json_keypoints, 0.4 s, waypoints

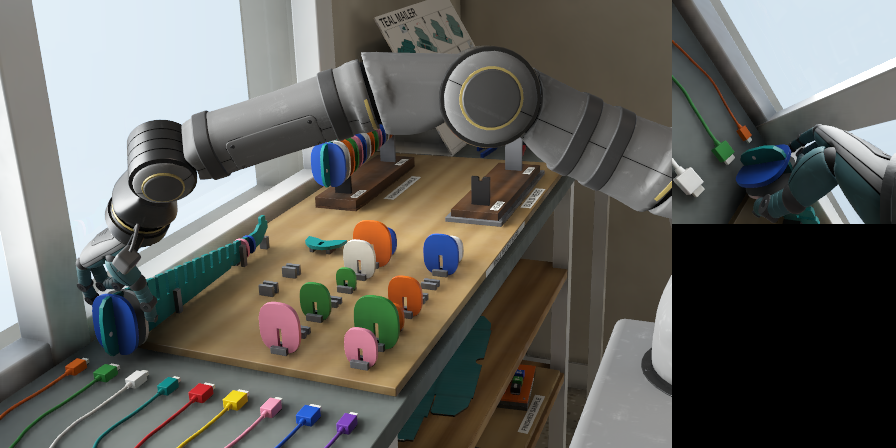R 668 162 58, 0 -24 -97, 100 0 1, 42, tips 13 2 105, 12 76 105, 5 37 58. Base. Camera 52 847 457, 42 -84 -34, -90 -43 -6
{"arm": {"points": [667.7, 191.0, 174.3, 637.1, 162.4, 57.6, 699.3, 162.1, 58.0], "thumb": [12.8, 1.7, 104.5], "index": [12.2, 76.0, 105.1], "middle": [5.0, 36.9, 57.8]}, "base": [0.0, 0.0, 0.000]}

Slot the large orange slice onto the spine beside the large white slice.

{"arm": {"points": [655.9, 170.2, 220.7, 625.9, 141.6, 104.0, 687.1, 141.3, 104.4], "thumb": [12.9, 2.8, 104.5], "index": [12.2, 75.5, 105.2], "middle": [5.0, 36.9, 61.9]}, "base": [0.0, -0.2, 0.000]}
